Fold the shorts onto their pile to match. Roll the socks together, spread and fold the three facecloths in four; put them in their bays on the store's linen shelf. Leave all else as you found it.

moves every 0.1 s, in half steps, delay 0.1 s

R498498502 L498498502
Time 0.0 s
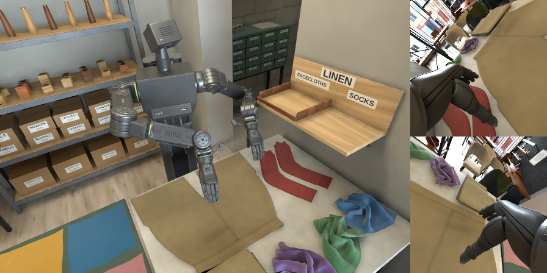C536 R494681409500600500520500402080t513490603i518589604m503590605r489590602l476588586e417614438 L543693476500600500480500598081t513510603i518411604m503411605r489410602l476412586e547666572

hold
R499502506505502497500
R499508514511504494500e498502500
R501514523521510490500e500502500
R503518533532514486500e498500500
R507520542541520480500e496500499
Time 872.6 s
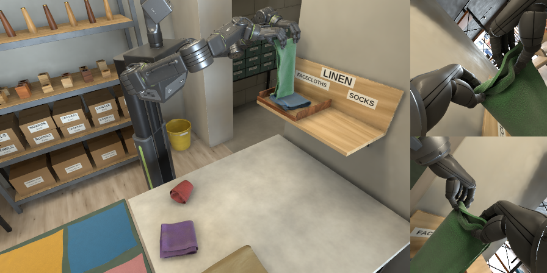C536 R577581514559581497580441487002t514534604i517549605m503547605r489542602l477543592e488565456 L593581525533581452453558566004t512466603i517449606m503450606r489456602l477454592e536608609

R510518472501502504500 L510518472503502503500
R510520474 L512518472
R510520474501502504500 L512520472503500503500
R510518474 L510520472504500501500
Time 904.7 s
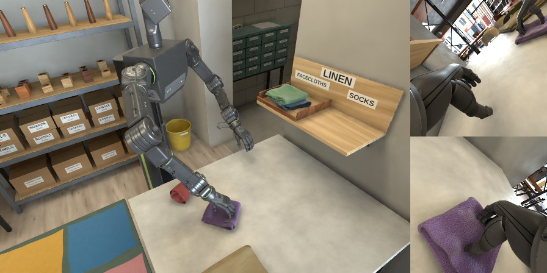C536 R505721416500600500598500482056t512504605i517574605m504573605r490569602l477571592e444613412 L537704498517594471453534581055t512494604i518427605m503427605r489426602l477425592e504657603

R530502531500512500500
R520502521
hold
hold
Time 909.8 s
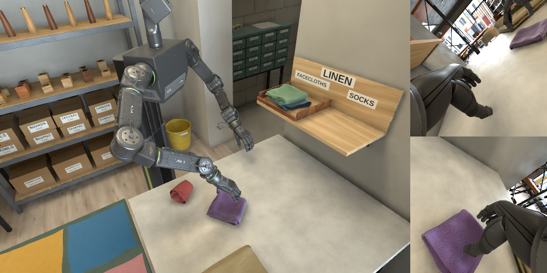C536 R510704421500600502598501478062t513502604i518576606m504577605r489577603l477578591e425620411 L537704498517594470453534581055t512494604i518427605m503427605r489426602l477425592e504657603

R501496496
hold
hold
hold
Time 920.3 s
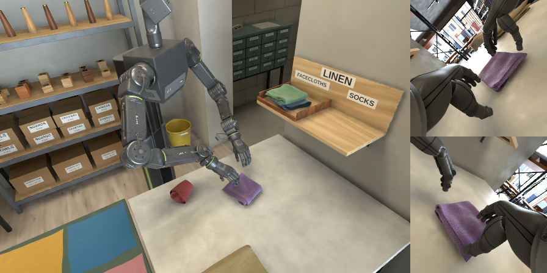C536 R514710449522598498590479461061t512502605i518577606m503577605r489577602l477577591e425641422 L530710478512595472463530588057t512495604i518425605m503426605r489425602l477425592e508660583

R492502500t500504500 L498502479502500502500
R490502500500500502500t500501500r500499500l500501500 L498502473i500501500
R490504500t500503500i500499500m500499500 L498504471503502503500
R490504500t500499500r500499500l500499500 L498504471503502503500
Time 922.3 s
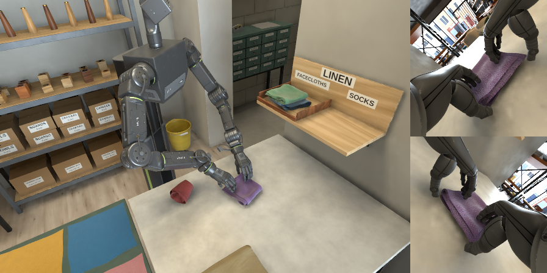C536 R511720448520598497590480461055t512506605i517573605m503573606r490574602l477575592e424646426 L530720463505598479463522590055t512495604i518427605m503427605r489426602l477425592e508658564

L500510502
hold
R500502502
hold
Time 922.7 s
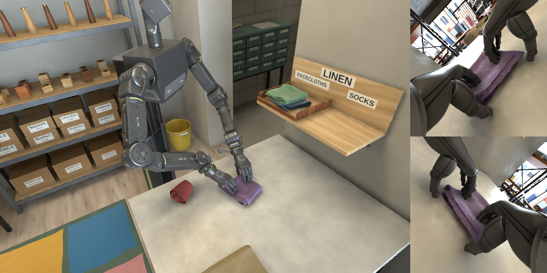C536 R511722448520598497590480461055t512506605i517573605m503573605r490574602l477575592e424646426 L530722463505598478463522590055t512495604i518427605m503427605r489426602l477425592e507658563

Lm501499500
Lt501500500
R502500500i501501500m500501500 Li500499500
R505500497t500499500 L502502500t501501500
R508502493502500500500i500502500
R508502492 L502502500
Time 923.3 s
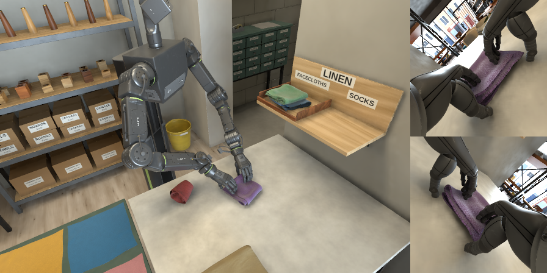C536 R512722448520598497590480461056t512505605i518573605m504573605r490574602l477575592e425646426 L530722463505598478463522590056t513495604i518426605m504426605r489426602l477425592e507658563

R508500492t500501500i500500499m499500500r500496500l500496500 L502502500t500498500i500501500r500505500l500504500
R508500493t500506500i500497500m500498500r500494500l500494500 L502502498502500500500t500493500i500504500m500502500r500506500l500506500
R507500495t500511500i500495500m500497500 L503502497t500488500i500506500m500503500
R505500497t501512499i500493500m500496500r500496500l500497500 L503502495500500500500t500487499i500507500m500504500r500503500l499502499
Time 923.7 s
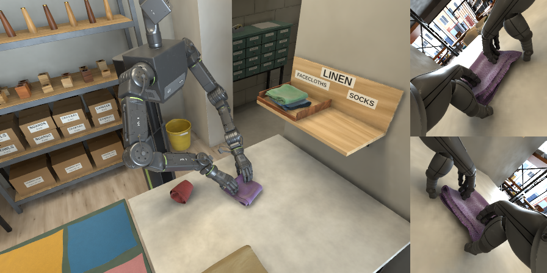C536 R513722447520598498590481461049t513509605i518571605m503571605r490570602l477570592e425646426 L530722463505598479463521590049t513490604i518429605m504428605r489431602l478431592e508658562

R504500499498500498500t501509499i500494500m500496500r500495500l500497500 L503500497496500499500t500491499i500506500m500504500r500504500l499502499
R504500499t500510499i500492500m500494500r500493500l500495500 L503500497t500491499i500508500m500505500r500506500l500504500
R504502499499500496500t500508499i500492500m500494500r500493500l500494500 L500502498495498497500t500492499i500508499m499505500r500506500l500505500
R502502498499500496500t500507499i500493499m500494500r500493500l500494500 L500502498495498497500t500493499i499508499m499505500r500506500l500505500
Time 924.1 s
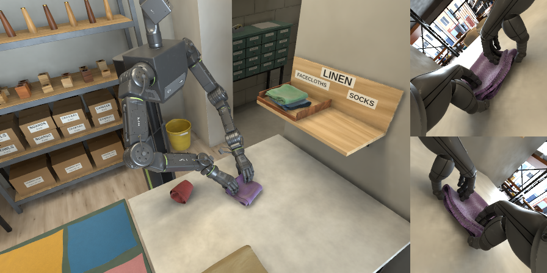C536 R514722446521598497590479461032t513520604i518564605m504566605r490564602l477565592e426646426 L531722462505597478463523590033t513479604i518434605m504433605r489435602l477434592e508658562

R502502500497500495500t500505499i499493499m500495500r500493500l500494500 L500502498493500496500t500494499i499508499m500506500r500506500l500505500
R502502500497500495500t500501500m500496500r500494500l500495500 L502502498493500496500t500498500i500506500l500505500
R502502500497500495500t500501500m500496500r500495500l500496500 L502502498493500496500t500496499i500506499m500505499r500504500l500504500
R502504500497500493500t500499500r500496500l500497500 L502502498492500498500t500498500r500504500l500504500
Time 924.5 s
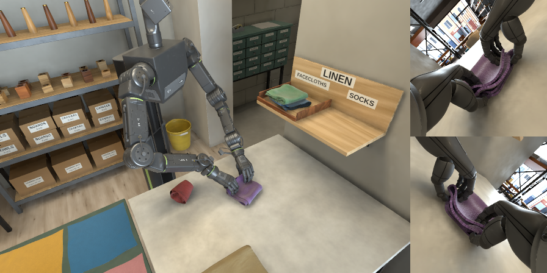C536 R515722446524597495589476461021t513525603i517558605m504559605r490558603l477558592e425647427 L531722461508596473464528589021t514474603i518441605m504439605r489442602l477441592e506659562

R502504500497500493500t500504500i500496500m500497500r500496500 L500502498492500498500t500496499i500505499m500504499
R502502500496500491500m500497500l500498500 L500502498491500496500r500503500l500502500
R504502499496500491500t500506499i500495500m500497500r500496499l500498500 L500502498489500495500t500496499i500505500m500503500l500502500
R504502499496500489500t500506498i500495499m500496499r500496499l500497500 L502502498489500495500m500503500
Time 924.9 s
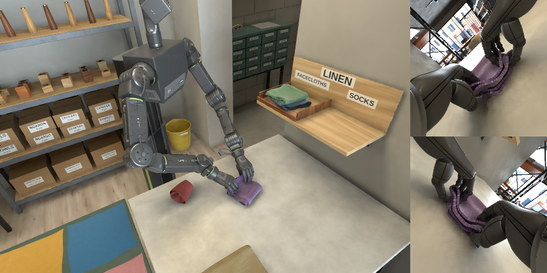C536 R516722445529596493588471462015t514528603i517555605m504556605r490555603l477555592e424648428 L532722460509594469464533587016t514471602i518444604m504442604r489445603l477444592e504660562

R502502498494500489500t500506499i500495499r500496500l500497500 L502502498487500495500t500496499m500503500r501502500
R502502500495500487500t500505499i500496499m500497500r500496500l500497500 L502502498485500493500t499496499i500504499m500503500r501502500l500502500
R502502500493500486500i500496499 L500502498483500492500t499495499i500504499m500503500r500502500
R502504500493500484500t499505499i500496499m500497500l500498500 L500502498479500491500r500502500l500502500
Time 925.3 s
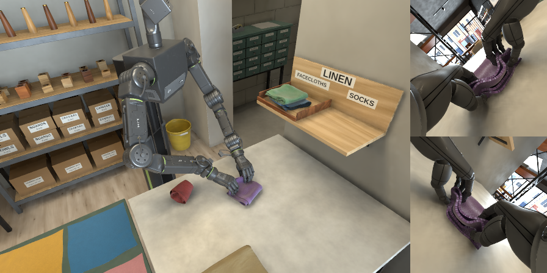C536 R517722445535593491586464463009t515531603i517552604m504553604r490551603l477552592e423650430 L532722459512591461466540585012t514470602i518446605m503444605r490447603l477446592e501662562

R502502500493500484500i500496499r500498500 L500502498481498492500i500504499m500503499
Ri500496499m500497499r500497500 Lt500496499r500502500l500501500
Rt499505498i500495499l500499500 Ll500501500
R500502500l500499500 L502502500498500500500t500496499i500504499m500502500
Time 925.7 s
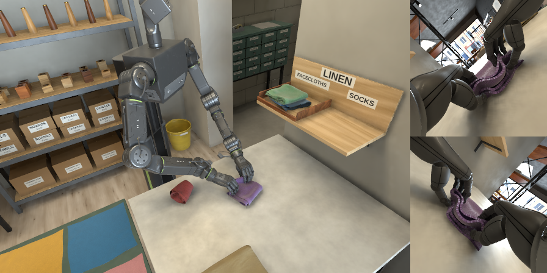C536 R517722445541590488583457464007t515532603i517551604m503552604r490549603l477550592e422652432 L532722458515588454466548581010t514469602i518446604m503445604r489449603l477447592e496664561

Rt499505498m500497500 L500502500
Rl500499500 Lm500502500
Lt499495499i499505499r500502499l500501500
R500504502r500498499 L500502500
Rt499506498 Lm500503499
Ll500501500
Ri500495499
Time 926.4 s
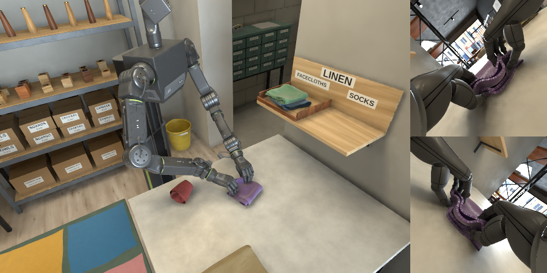C536 R517722445542590488583457464007t515531603i517550605m503551605r490549602l477549592e422652432 L532722458515587454466548581009t514468603i517447605m503446605r489450602l477449592e496664561

Li500506499
Rl500499500
Rm500497499 Lt500495498r500502500
Rr500498500 Lt500494498m500503499l500501500
hold
R500504500t499507498
hold
Rr500498499
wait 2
R500502500
R500500502 L500498500
R500498500 L500496500
R500498500 L500494500
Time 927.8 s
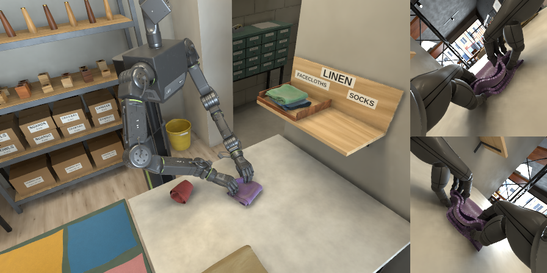C536 R518722445542590488583457464006t515532603i517550605m503551605r489548603l477548592e422652432 L532722458515587454466548581009t514469603i517447605m503447605r489451602l477450592e496664561

R498498500i500495498
R498498502
Rr500498500
Li500506498
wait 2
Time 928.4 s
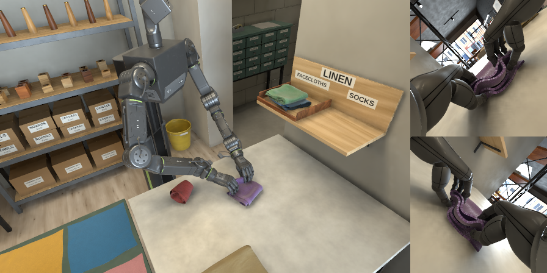C536 R518722445542590488583457464006t515532603i518550605m503551605r489547603l477548592e422652432 L532722458515588454466548581009t514469603i517448605m503447604r489451602l477450592e497664561

hold
B498502500
B490507500
B480515500
B469523500
B460530499
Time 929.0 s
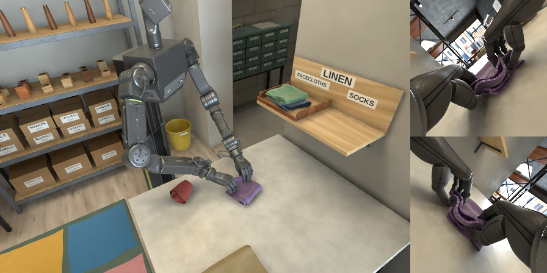C536 R515722449542590488583457464006t515532603i518551605m503551605r489548603l477548592e417652440 L530722463515588454466548581009t514468603i517447605m503447604r489451602l477450592e492664570

B453534499
L499498504 B449538499
B447539500
B447539499
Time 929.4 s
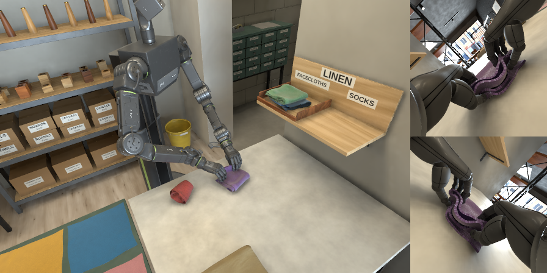C536 R502722472542590488583457464006t515532603i518551605m503551605r489547603l477548592e405652462 L517722485515588454467548581008t514468603i517448605m503447604r489451602l477450592e480664592

B450536499
B455533499
B463527500
B472521500
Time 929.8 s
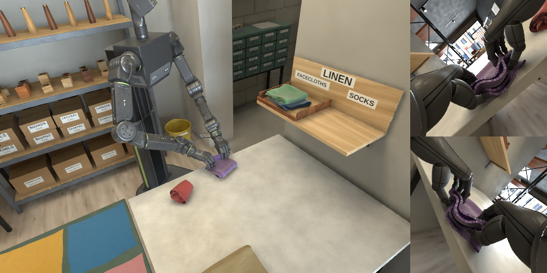C536 R492721492542590488583457464006t515532603i518551605m503551605r489547603l477548592e396652479 L507721505515587454467548581008t514468603i517448605m503447604r489451602l477450592e472664608

B483513500
Lm500502500 B493506500
hold
hold
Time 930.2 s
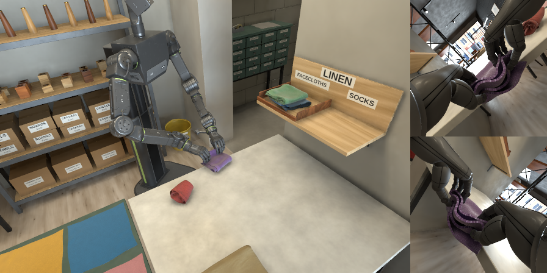C536 R487721501542590488583457464006t515532603i518550605m503551605r489547603l477548592e391652488 L502721515515587454467548581008t514468603i518448605m503448605r489451602l477450592e467664617

Lr500501500
Lm500502499
hold
hold
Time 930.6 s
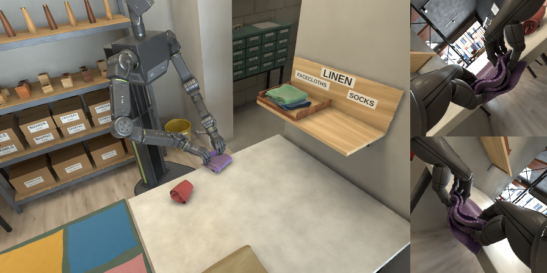C536 R487722500542590488583457464006t515532603i518550605m503551605r489547603l477548592e391652488 L502722514515588454467548581008t514468603i517448605m503448605r489452602l477450592e467664617

hold
hold
hold
hold
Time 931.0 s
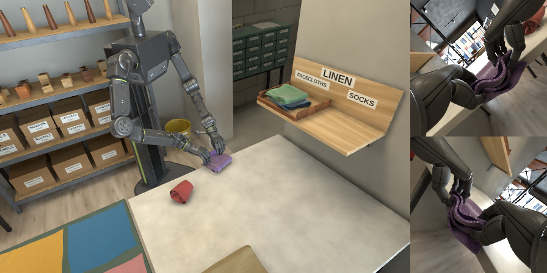C536 R487722500542590488583457464006t515532603i518550605m503551605r489547603l477548592e391652488 L502722514515588454467548581008t514468603i517448605m503448604r489452602l477450592e467664617

R498498502498500498500
R497496503497502495500i500495499
R495496503495502493500t499504499i500496499m500499499r500501499l500501500
R495494505496502491500t498497501i500501500m500502500r500505500l500506500
R493494505494502489500t498491501i500506500m500506500r500510500l500508500
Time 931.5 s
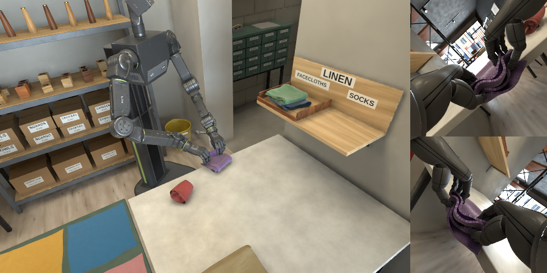C536 R487721501544589486581455464007t515531603i518550605m503551605r489548602l477549592e391652489 L502722514515588454467548581008t514468603i517448605m503448604r489452602l477450592e467664617

R495494505495504487500t498493501i500504500m500503500r500507500
R495494505495504487500t498488501i500508501m500507501r500509500l500509500
R495494505494504489500t499495501i500503501m500503501r500503500l500504500
R495494503494502490500t500493500i500507500m500507500r500507500l500508500
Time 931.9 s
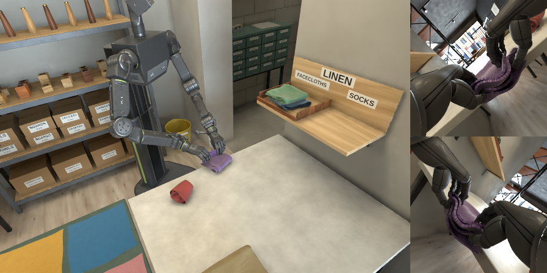C536 R486720501550585483577447464026t512520605i518558606m503558605r489559603l476560592e389654491 L502722514515588454467548581008t514468603i517448605m503448604r489452602l477450592e467664617

R495496503495502493500t500495500i500505500m500506500l500506500
hold
Rt500498500i500502500m500502500
hold
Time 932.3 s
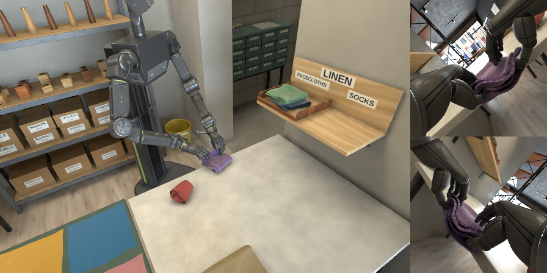C536 R486720501552583481575444464036t512515605i518563606m503564605r489563603l476565592e388655491 L502722514515588454467548581008t514468603i517448605m503448604r489452602l477450592e467664617

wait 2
R494500507499500496500t500498500i500502500m500502500r500503500l500502500
R488500510497502493500
R482502515494502489500t500494500i500506500m500506500r500507500l500506500
R480502516493502486500t500498500i500502500m500502500r501502500l500502500
R482504515493502486500t500494500i500506500m500506500r501506500l501506500
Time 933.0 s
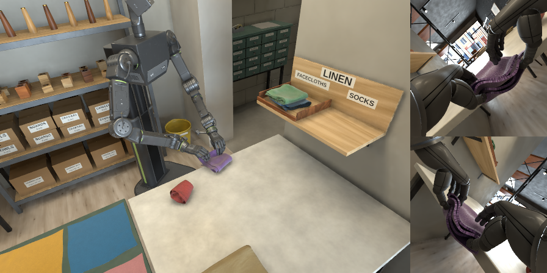C536 R484720502555581479572441465043t512512605i518567606m503568605r489568603l476570592e387656493 L502722514515588454467548581008t514468603i517448605m503448604r489452602l477450592e467664617

R488506510493504486500t500498500i500502500m500502500r500501500l501502500
R495514505493504486500t500494500i500505500m500505500r500505500l501503500
R498520502493502486500t500498500i500502500m500502500r500502500
R502524500493502486500t500496500i500503500m500503500r500503500l500503499
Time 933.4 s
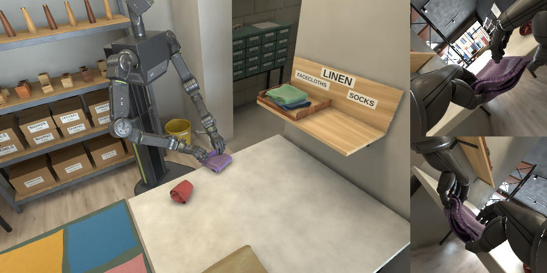C536 R483721503560576475568435466050t512508605i518571606m503571605r490571603l477573592e387658495 L502722514515588454467548581008t514468603i517448605m503448604r489452602l477450592e467664617

R502524498494502489500i500502500m500502500r500502499
R504518499494502490500
R505512497r500501500l499503499
R509504496497500495500
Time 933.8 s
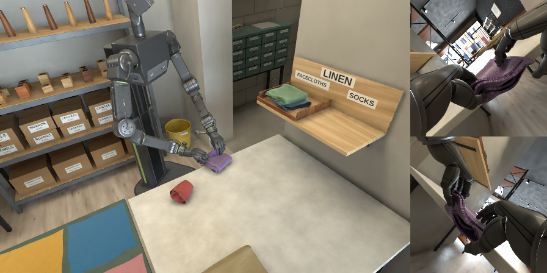C536 R483725503565571472563429467057t512505605i518574606m503574605r490574602l478573592e389660499 L502722514515588454467548581008t514468603i517448605m503448604r489452602l477450592e467664617

R512500492
R514498491
R517498489
R519496488
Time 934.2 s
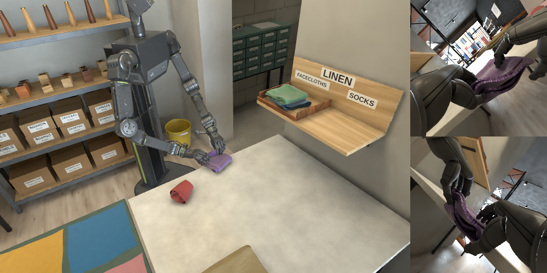C536 R485725501567569471561428468057t512504605i518574606m503574605r490575602l477575592e391661500 L502722514515588454467548581008t514468603i517448605m503448604r489452602l477450592e467664617

R521494486
R519494488
R514494491
hold
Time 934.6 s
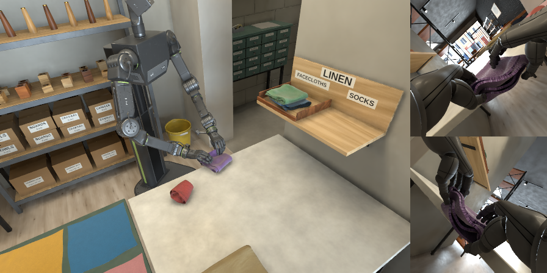C536 R488725499567569471561428468057t512504605i518574606m503574605r490575602l477575592e393661500 L502722514515588454467548581008t514468603i517448605m503448604r489452602l477450592e467664617

R504496499
hold
hold
hold
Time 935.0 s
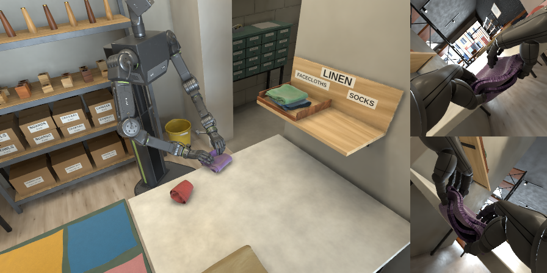C536 R490724498567569471561428468057t512504605i518574606m503574605r490575602l477575592e394660500 L502722514515588454467548581008t514468603i517448605m503448604r489452602l477450592e467664617

R498496502502498502500t500502500i500499500m500498500r500498500l499500500
R498494502t501503500m500499500r500494500l500496500
R498494502501498504500t501508500i499496500m500498500l500496500
R498494502501498504500t501512500i499494500m500496500r500495500l500497499
R498494502t500511499i500494499r500497500
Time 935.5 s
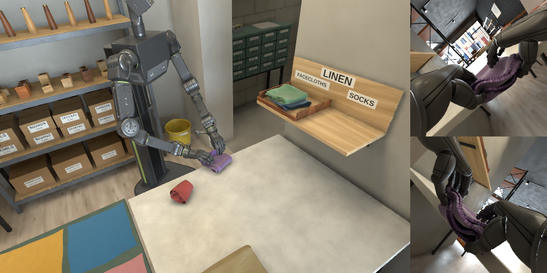C536 R489724498566570472562429468053t513507605i518572606m503573605r490570602l478569593e394660499 L502722514515588454467548581008t514468603i517448605m503448604r489452602l477450592e467664617

R498492502502500502500t500510498i500493499m500494499r500495500l499497498
R500492502502500502500t500509498i500493499m500493499r500493500l499495499
R500492502502500502500t500507499i500494500m500493500r500493500l500494500
R500492502502500502500t500504500i500495500r500494500l500495500
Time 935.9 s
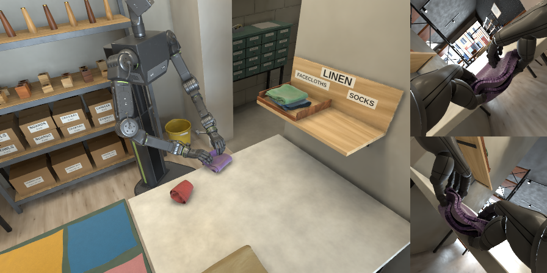C536 R489723498565572473564430468030t513522603i517563605m503565605r490563602l477565591e392659498 L502722514515588454467548581008t514468603i517448605m503448604r489452602l477450592e467664617

R498492500502500502500i500496500m500496500r500495500l500495500
R498492502502500502500m500496500r500495500l500495500
R498492500501500504500t500499500
Rm500499500r500499500l500499500
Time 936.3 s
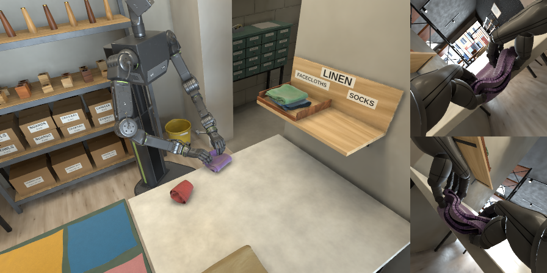C536 R489722498564573474565431467023t513524603i517559605m503560605r490558603l477559592e392659497 L502722514515588454467548581008t514468603i517448605m503448604r489452602l477450592e467664617

R500492502t499497501m500499500r500503500l500503500
R500494502502500502500t500501500r500498500l500499500
R500496502502500502500t500506499i500497500m500498500
R498500502502500502500t501511497i500495499m500497499l500497500
